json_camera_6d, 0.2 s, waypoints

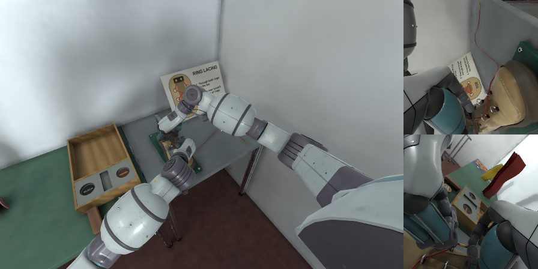R -161 20 798, -23 59 77, -83 29 -47, 0, tips 24 48 133, 28 66 135, 9 56 79. L -125 54 759, -62 -10 77, -69 54 -48, 7, tips 21 -39 153, 23 -77 155, 9 -54 93. Base. Head -23 45. Camera 1537, 0 -70 -71
{"right": {"position": [-0.161, 0.020, 0.798], "rotation": [0.506, 0.749, -0.428, -0.832, 0.293, -0.470], "gripper": 0.000, "thumb": [0.024, 0.048, 0.133], "index": [0.028, 0.066, 0.135], "middle": [0.009, 0.056, 0.079]}, "left": {"position": [-0.125, 0.054, 0.759], "rotation": [0.373, 0.833, 0.409, -0.686, 0.544, -0.483], "gripper": 0.007, "thumb": [0.021, -0.039, 0.153], "index": [0.023, -0.077, 0.155], "middle": [0.009, -0.054, 0.093]}, "base": [0.000, 0.000, 0.000], "head": [-0.407, 0.792]}

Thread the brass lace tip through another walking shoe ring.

{"right": {"position": [-0.161, 0.013, 0.793], "rotation": [0.571, 0.652, -0.499, -0.793, 0.282, -0.540], "gripper": 0.000, "thumb": [0.025, 0.052, 0.131], "index": [0.029, 0.061, 0.133], "middle": [0.009, 0.056, 0.079]}, "left": {"position": [-0.125, 0.044, 0.749], "rotation": [0.368, 0.821, 0.436, -0.631, 0.565, -0.532], "gripper": 0.006, "thumb": [0.021, -0.039, 0.153], "index": [0.024, -0.078, 0.155], "middle": [0.009, -0.054, 0.092]}, "base": [0.000, 0.000, 0.000], "head": [-0.405, 0.793]}
